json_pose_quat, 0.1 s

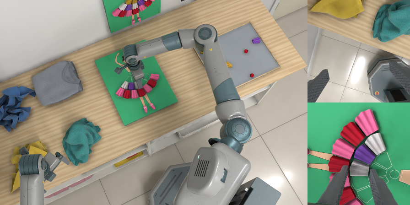R 615 -274 848, -12 6 -99, 87 -47 -13, 46. L 561 324 1104, 0 0 -100, 0 -100 0, 128. Base. Camera 118 228 2479, 21 -27 -94, -81 -59 -1
{"right": {"position": [0.615, -0.274, 0.848], "rotation": [0.055, -0.857, -0.512, 0.035], "gripper": 0.046}, "left": {"position": [0.561, 0.324, 1.104], "rotation": [0.000, 1.000, 0.001, -0.001], "gripper": 0.128}, "base": [0.000, 0.000, 0.000]}

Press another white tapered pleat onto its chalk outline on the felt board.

{"right": {"position": [0.617, -0.274, 0.850], "rotation": [0.015, -0.858, -0.512, 0.012], "gripper": 0.024}, "left": {"position": [0.560, 0.324, 1.104]}}
